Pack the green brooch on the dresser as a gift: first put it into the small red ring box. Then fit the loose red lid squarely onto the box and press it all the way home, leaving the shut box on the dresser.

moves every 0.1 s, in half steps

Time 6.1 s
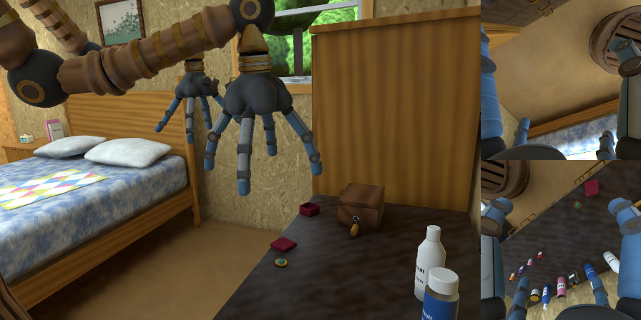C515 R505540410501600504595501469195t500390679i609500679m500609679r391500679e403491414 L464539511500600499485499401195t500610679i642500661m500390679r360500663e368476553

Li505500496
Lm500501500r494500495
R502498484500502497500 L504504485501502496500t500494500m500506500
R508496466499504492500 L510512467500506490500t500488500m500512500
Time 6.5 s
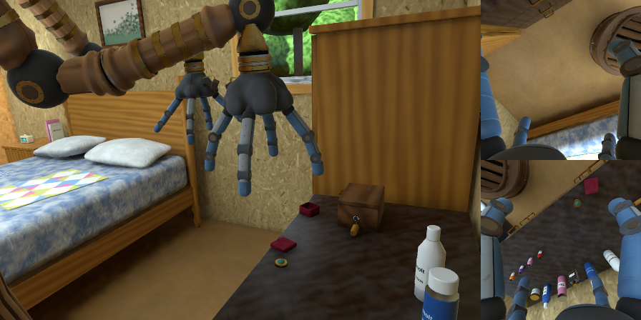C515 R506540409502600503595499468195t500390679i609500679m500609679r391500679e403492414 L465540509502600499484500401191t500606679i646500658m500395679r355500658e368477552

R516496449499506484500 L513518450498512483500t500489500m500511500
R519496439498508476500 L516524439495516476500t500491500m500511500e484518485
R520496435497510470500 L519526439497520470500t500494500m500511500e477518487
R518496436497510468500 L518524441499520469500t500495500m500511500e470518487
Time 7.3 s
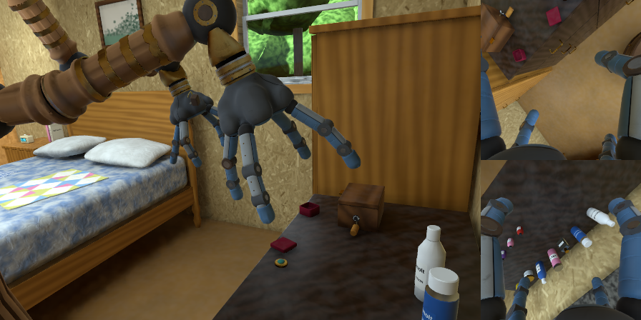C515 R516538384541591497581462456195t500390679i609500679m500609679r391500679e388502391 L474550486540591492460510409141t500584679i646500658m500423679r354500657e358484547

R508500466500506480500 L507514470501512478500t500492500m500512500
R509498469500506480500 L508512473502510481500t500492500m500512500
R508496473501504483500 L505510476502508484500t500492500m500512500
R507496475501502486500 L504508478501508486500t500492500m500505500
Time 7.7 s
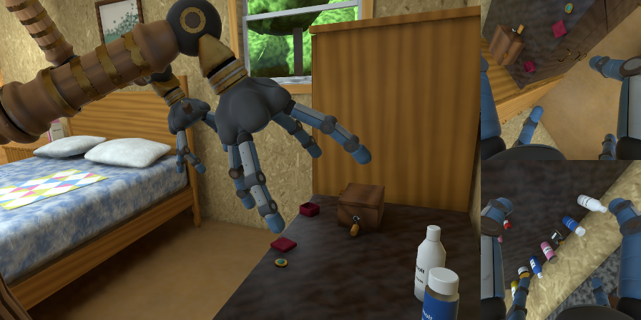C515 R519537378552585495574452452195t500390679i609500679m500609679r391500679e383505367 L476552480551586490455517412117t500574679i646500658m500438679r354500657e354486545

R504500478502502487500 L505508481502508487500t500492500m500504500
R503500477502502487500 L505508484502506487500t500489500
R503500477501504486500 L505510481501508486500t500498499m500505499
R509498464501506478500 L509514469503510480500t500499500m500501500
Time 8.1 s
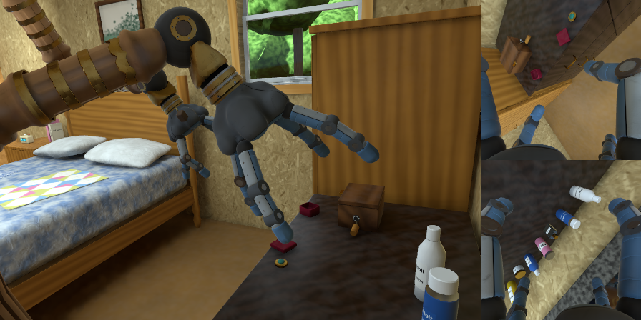C515 R521537373561579494566444450195t500390679i609500679m500609679r391500679e381504348 L479554476559580489452523415105t500566679i646500658m500441679r354500657e352487544

R515498451503506472500 L513520457506514472500t500495500
R516498439503506470500 L516526446508516466500t500492499i498500502m500508498r501500501
R518498436503506470500e467484447 L516526442508514466500t500499500i500500499m500499500r501500500
R519498439503506472500e473488462 L516526442509512469500t500499500m500498500
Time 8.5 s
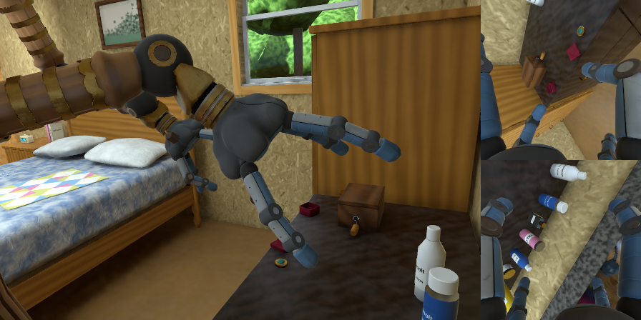C515 R526537360577564492550433445195t500390679i609500679m500609679r391500679e374500335 L483559464575565486451540423098t500561679i644500659m500443678r356500660e348492536

R518498446504504475500e479492479 L516524446508510473500r499500499
R515498456502504481500e486496489 L514520455506506479500i503500497r495500496
R510496467501502488500 L510516467502504487500i503500497r495500496
R503498482500500493500 L505508481500502493500i503500497
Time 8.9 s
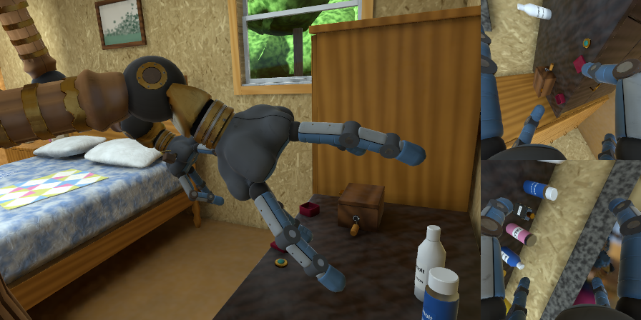C515 R530536351583555491540429442195t500390679i609500679m500609679r391500679e370499331 L487564455582556484453549427100t500560679i641500662m500441679r354500658e346498524

R499496494500500497500
Li503500497
L498500503500500500500i503500497
Li503500498
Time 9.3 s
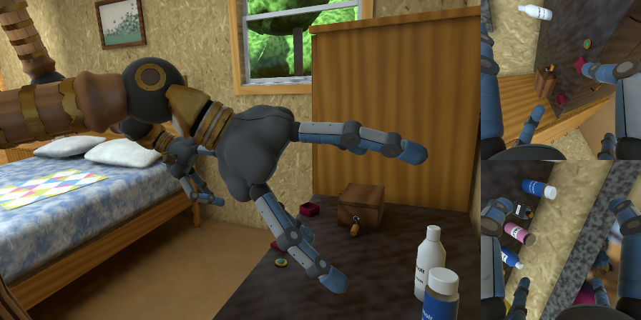C515 R530536351584554491540429443195t500390679i609500679m500609679r391500679e370499331 L487564455582555484453549427100t500560679i638500664m500441679r355500659e346498523

hold
L496498502i505500496
R496496502 Li505500495
Li504500496
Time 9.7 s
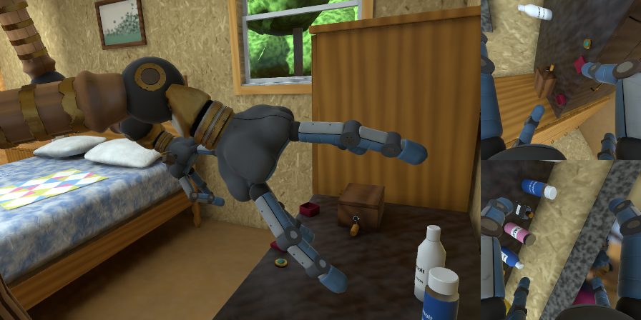C515 R530536351584554491540429443195t500390679i609500679m500609679r391500679e370499331 L487564455582555484453549427100t500560679i643500661m500441679r355500659e346498523

Li504500497
Li503500497
Li503500497
L497496500
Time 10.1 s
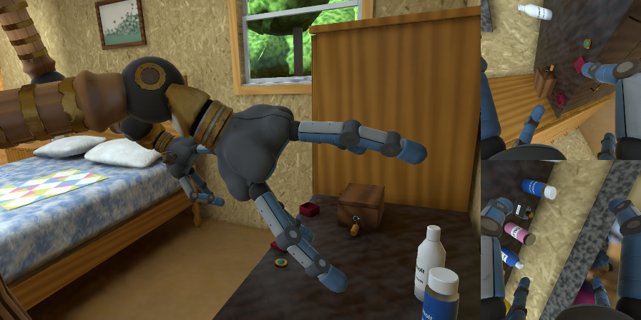C515 R530536351584554491540429443195t500390679i609500679m500609679r391500679e370499331 L487564455582555484453549427100t500560679i645500658m500441679r355500659e346498523

hold
Le505502506
hold
Re503512502 Le504508508
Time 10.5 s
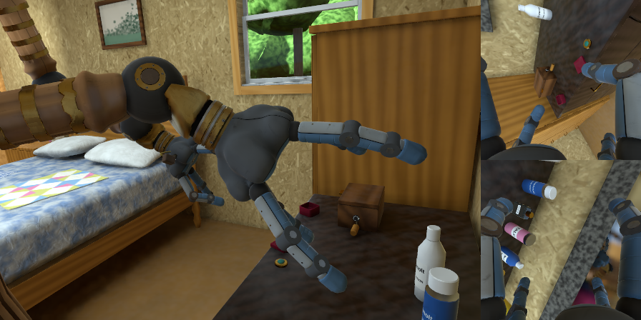C515 R530536351584554491540429443195t500390679i609500679m500609679r391500679e370500331 L487563455582555484453549427100t500560679i645500658m500441679r355500659e346499524

hold
R497496500e504516501 Le502514507
Re503518500 L498498503e502516507
Re504522501 Le503518510
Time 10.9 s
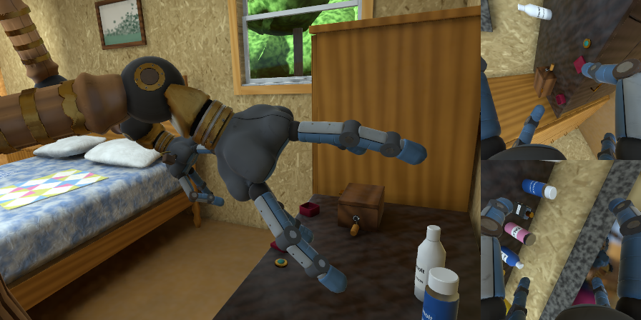C515 R530536351584554491540429443195t500390679i609500679m500609679r391500679e370503330 L487563455582555484453549427100t500560679i645500658m500441679r355500659e346501525

Re504522501 Le504516508
Re504524501 Le504520508
Re504526501 Le504522508
Re507528500 Le506522509
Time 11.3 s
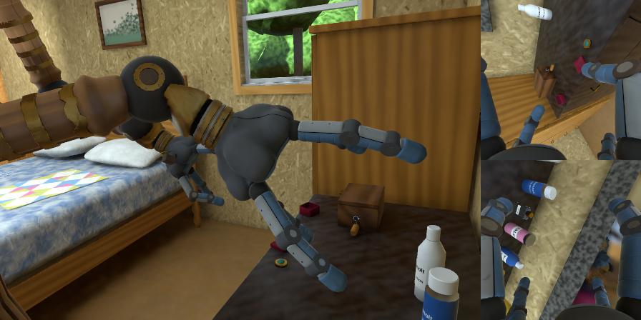C515 R530536351584554491540429443195t500390679i609500679m500609679r391500679e371508330 L487563455582555484453549427100t500560679i645500658m500441679r355500659e347505528

Re507530500 Le504524511
Re506532502 Le504526511
Re508534503 Le506528509
Re509536504 Le506530509
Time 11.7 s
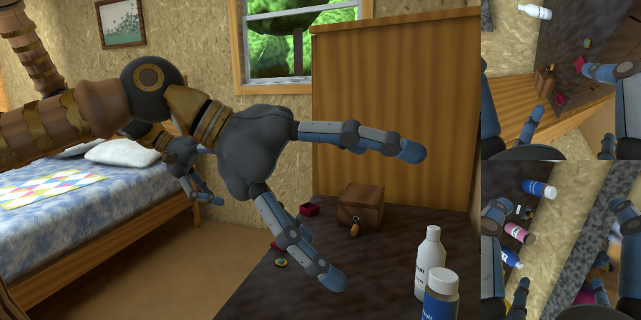C515 R530536351584554491540429443195t500390679i609500679m500609679r391500679e372514329 L487563455582555484453549427100t500560679i645500658m500441679r355500659e347511530

Re509538504 L498496499e506532509
Re511540506 Le507532510
Re511542506 Le507534510
Re512544507 Le506536509
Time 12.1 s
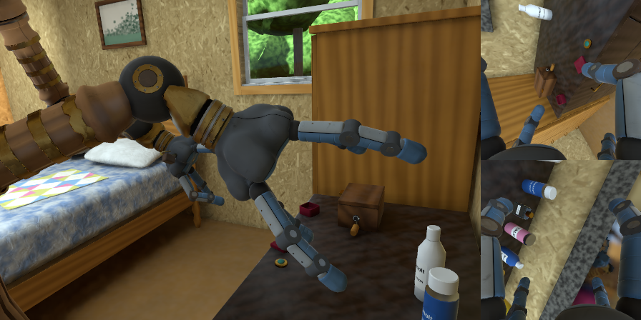C515 R530536351584554491540429443195t500390679i609500679m500609679r391500679e373523330 L487563455582555484453549427100t500560679i645500658m500441679r355500659e349518532

Re514544508 Le507536508
Re516544509 Le507536508
Re516544509 Le507536508
Re516544512 Le508536506
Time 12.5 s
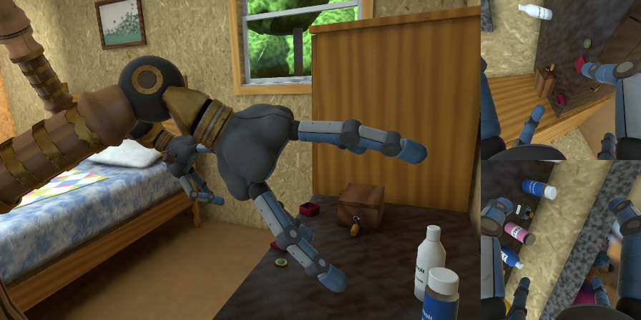C515 R530536351583554491540429443195t500390679i609500679m500609679r391500679e376532331 L487563455582555484453549427100t500560679i645500658m500441679r355500659e350526534

Re518544513 Le506536505
Re519544512 Le508538503
Re519544512 Le508538503
Re522542511 Le509538502
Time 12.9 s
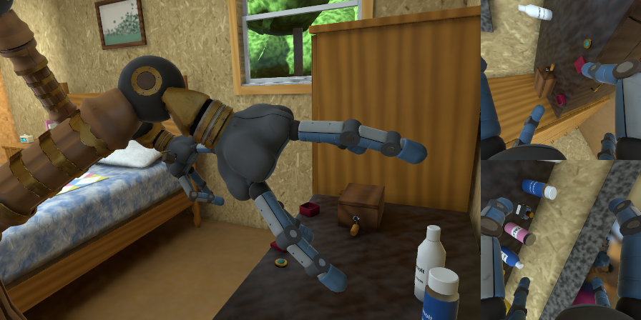C515 R530536351583554491540429443195t500390679i609500679m500609679r391500679e380542333 L487563455582555484453549427100t500560679i645500658m500441679r355500659e352534535

Re521540509 Le509538502
Re523538503 Le510538503
R497498500e525538497 Le512538501
Re526536492 Le510540500
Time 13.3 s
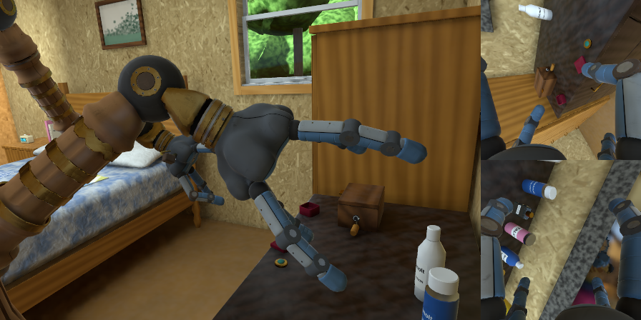C515 R530536351583554491540429443195t500390679i609500679m500609679r391500679e384550334 L487563455582555484453549427100t500560679i645500658m500441679r355500659e354542536

Re526532485 Le511540498
Re527530481 Le511540498
Re528528476 Le512540497
Re531526473 Le512540497
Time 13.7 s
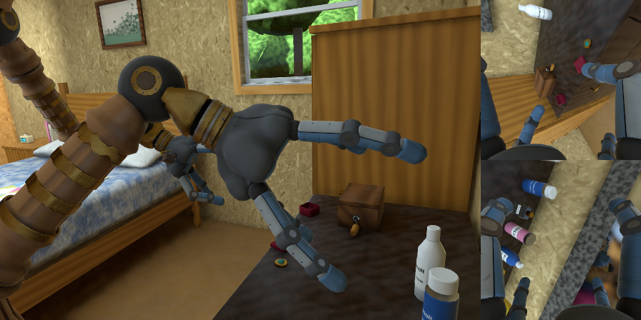C515 R530536351583554491540429443195t500390679i609500679m500609679r391500679e390557330 L487563455582555484453549427100t500560679i645500658m500441679r355500659e356551536

Re532524471 Le514540498
Re532522471 Le515540496
Re532522471 Le515540496
Re532520471 Le516540495
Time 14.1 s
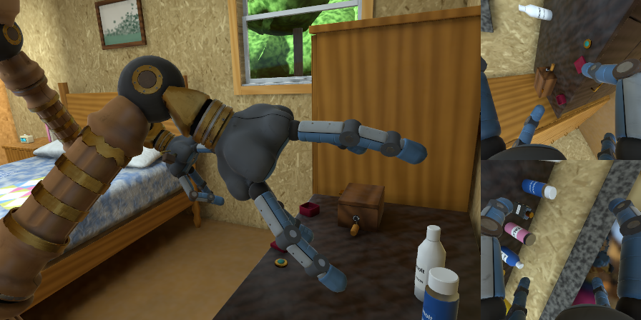C515 R530536351583554491540429443195t500390679i609500679m500609679r391500679e397562324 L487563455582555484453549427100t500560679i645500658m500441679r355500659e359560535

R497498500e532518471 Le516538495
Re532518474 L497500500e518536496
Re534518475 Le520536497
Re534516475 Le521536496
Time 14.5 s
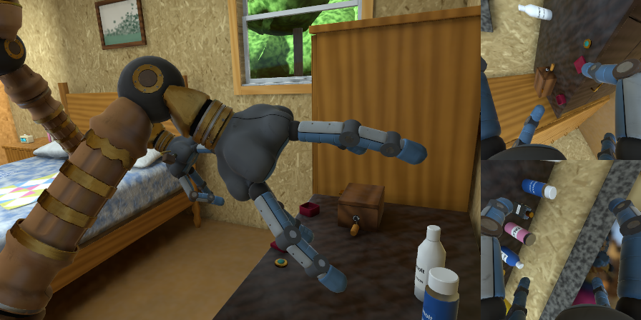C515 R530536351584554491540429443195t500390679i609500679m500609679r391500679e403566318 L487563455582555484453549427100t500560679i645500658m500441679r355500659e363568534

Re534514475 Le522536497
Re534514478 Le524534498
Re533514480 Le526532499
Re533514480 Le527530501
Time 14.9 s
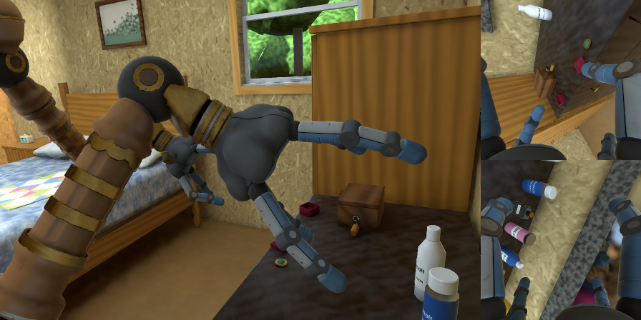C515 R530536351584554491540429443195t500390679i609500679m500609679r391500679e410570313 L487563455582555484453549427100t500560679i645500658m500441679r355500659e368575534

Re529510482 Le524526501
Re525508487 Le520520503
Re520508490 Le519518502
R496500502e519508492 Le516516502
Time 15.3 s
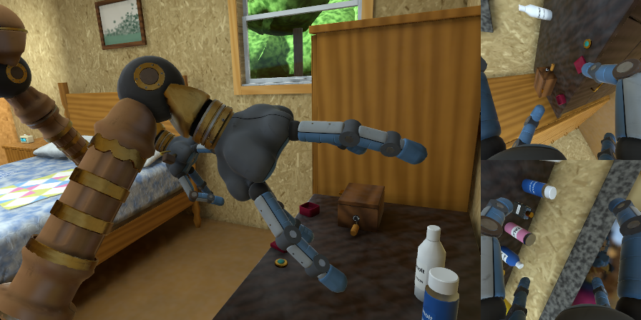C515 R530536351584554491540429443195t500390679i609500679m500609679r391500679e416572310 L487563455582555484453549427100t500560679i645500658m500441679r355500659e373580534

Re517506491 L498500503e516514502
Re516506492 Le513512502
Re515504494 Le513510502
Re514504495 L497500500e512508501
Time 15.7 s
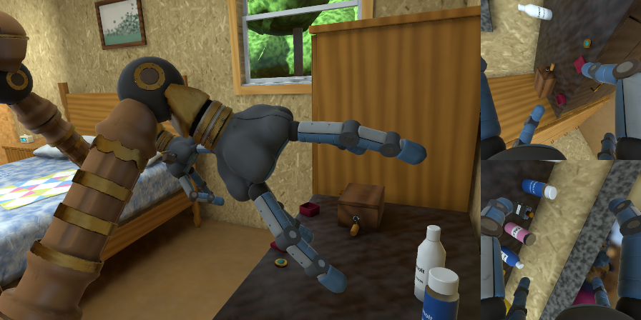C515 R530536351584554491540429443195t500390679i609500679m500609679r391500679e419573308 L487563455582555484453549427100t500560679i645500658m500441679r355500659e377583534

Le510508500
hold
Re507502498 L497500500e506504502
Le506504502
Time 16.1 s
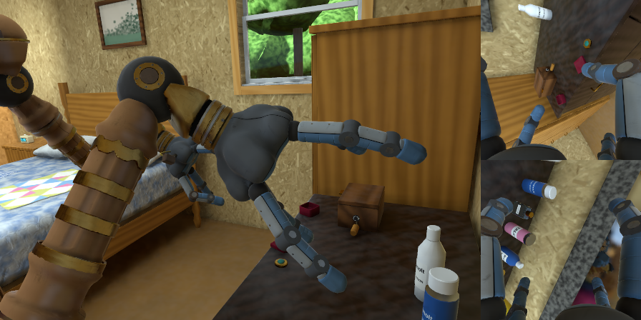C515 R530536351584554491540429443195t500390679i609500679m500609679r391500679e421573307 L487563455582555484453549427100t500560679i645500658m500441679r355500659e378584534

hold
R499498502
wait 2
R496500502
R497510500e502512501 L499510502e500512500
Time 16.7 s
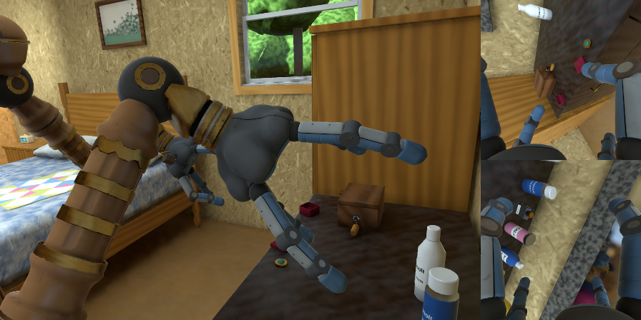C515 R530536351584554491540429443195t500390679i609500679m500609679r391500679e421574307 L487563455582555484453549427100t500560679i645500658m500441679r355500659e379585535

R497526500e502528501 L497528500e500528500
R499540502e499542502 L497542500e497542500
R499546502e495546504 L499548502e494546498
R496546502e496546502 L499546502e494544498
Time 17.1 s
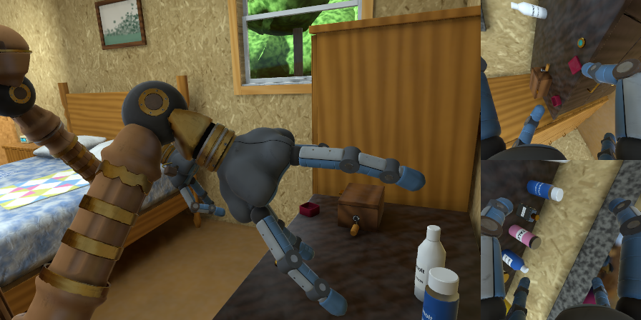C515 R530544351584554491540429443195t500390679i609500679m500609679r391500679e420582307 L487572455582555484453549427100t500560679i645500658m500441679r355500659e378593534

R496538502e502542501 L497538500e500540500
R497526500e510532497 L497528500e510534503
R499512502e511516496 L497512500e510518503
hold
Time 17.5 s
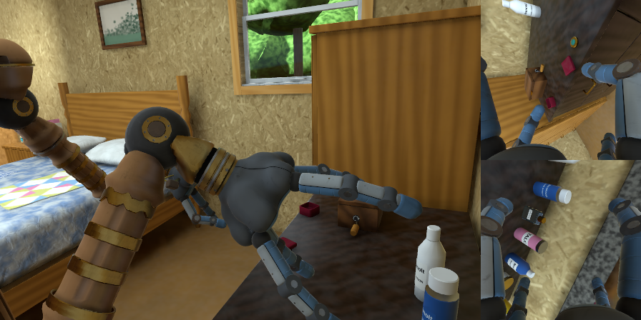C515 R530551351584554491540429443195t500390679i609500679m500609679r391500679e421589307 L487578455582555484453549427100t500560679i645500658m500441679r355500659e379600534

hold
hold
hold
L509508494504502505500t500497500m500502500
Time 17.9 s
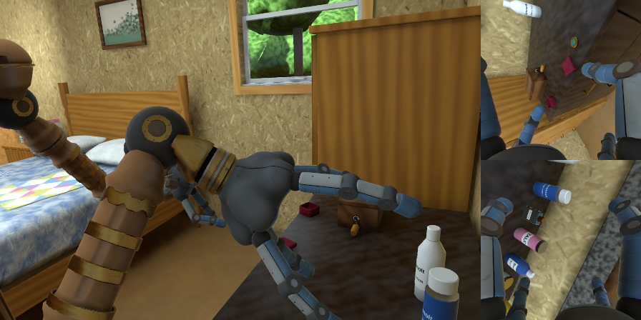C515 R530551351584554491540429443195t500390679i609500679m500609679r391500679e421589307 L487578455582555484453549427100t500560679i645500658m500441679r355500659e379600534

L521516483509504512500t500492500m500508500
L528520476511506518500t500488500m500511500
R497498500 L529520475513508522500t500488498m500511500
L531518476515508526500t500488493m500511495
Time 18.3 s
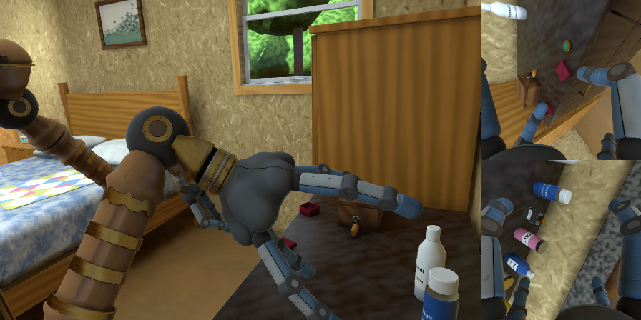C515 R530551351584554491540429443195t500390679i609500679m500609679r391500679e421589307 L493583451573566486444548433078t500548678i645500658m500451679r355500659e393593533

L530516477517510528500t500489489m500511490e590438491
L528514476514512528500t500489487m500511487e582438487
L527514478514512528500t500492493m500506496
L527514478514512528500t500497499i498500502m500505499r500500499
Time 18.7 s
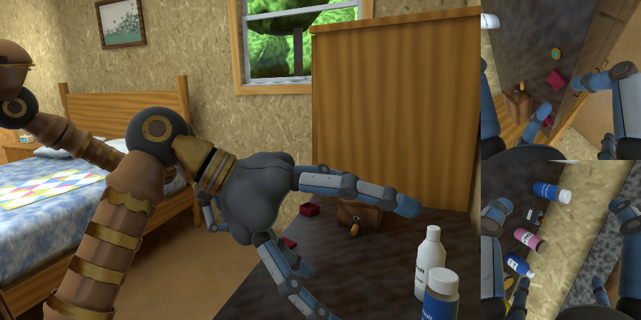C515 R530551351584554491540429443195t500390679i609500679m500609679r391500679e421589307 L499588445556582490429542444050t500534665i645500658m500464667r355500659e411580530

L529514479513512530500t500504503i501500500m500501497r499500498
L529514479513512530500t500501499m500502495
L529514479511512528500t500499497m500502496
L527514478511512528500t500497496m500503498
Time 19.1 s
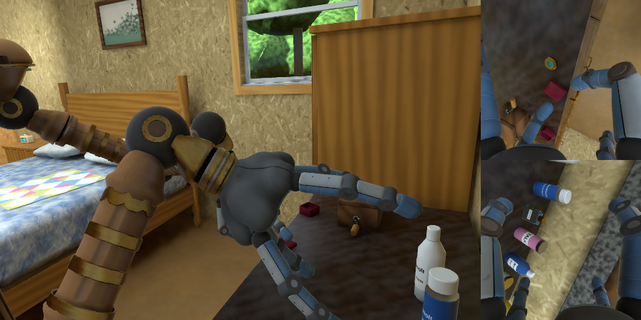C515 R530551351584554491540429443195t500390679i609500679m500609679r391500679e421589307 L505592440535593494416529454048t500534664i645500658m500467664r359500662e425568522

L527516478508514529500t500497498
L530518477508514529500t500498500i499500500m500507497r496500496
L530520477507512528500t500493497i496500503m500513492r499500499
L527520478506512522500t500499500i502500498m500499501r494500495e538454446
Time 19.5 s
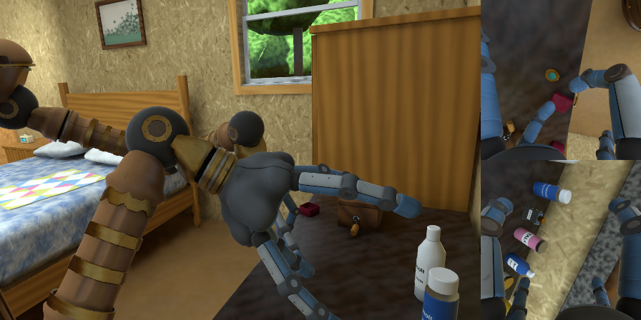C515 R530551351584554491540429443195t500390679i609500679m500609679r391500679e421589307 L511596435513599498407511465036t500530662i641500662m500474660r361500663e435558510

L525520481504510518500t500500499i504500497m500501500r495500496
L519518485502506514500t500503501m500493504
L513516490503504510500t500501501i505500496r497500497
L506508495
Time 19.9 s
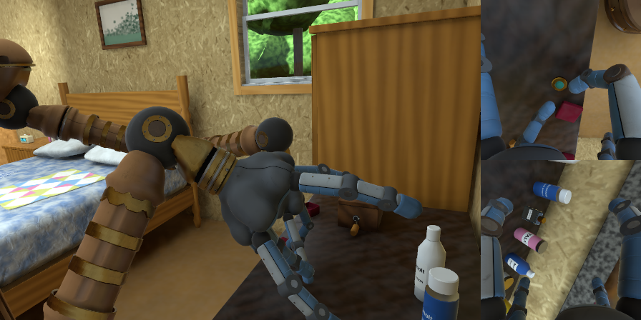C515 R530551351584554491540429443195t500390679i609500679m500609679r391500679e421589307 L516601432500600500404500471040t500531662i645500659m500471662r356500659e440551501

Lr498500498
L499498502498500499500r496500496
Li502500498
hold
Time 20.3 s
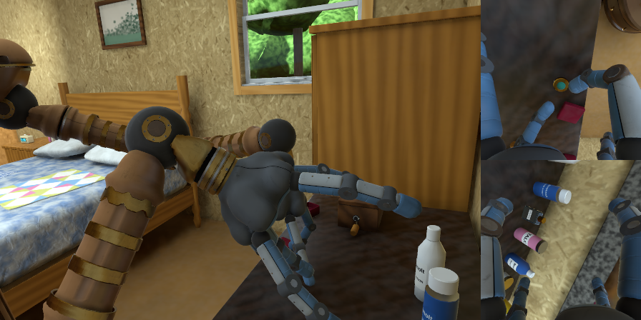C515 R530551351584554491540429443195t500390679i609500679m500609679r391500679e421589307 L516601431500600500404500471041t500531663i644500659m500470662r357500660e440551500

L497502500
L494514501i503500497
L494528501
L496532502
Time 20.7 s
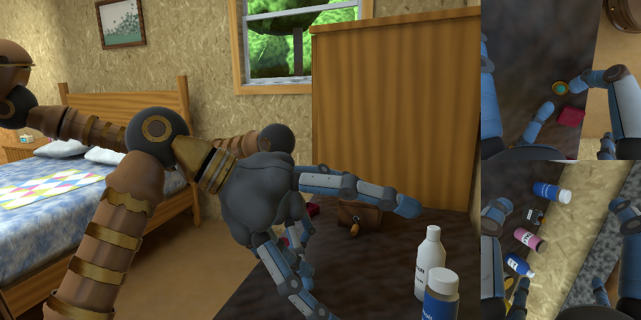C515 R530551351584554491540429443195t500390679i609500679m500609679r391500679e421589307 L516605431500600500404500471041t500531663i644500660m500470662r357500660e439553500

L497526500
L497520500
L497516500
hold
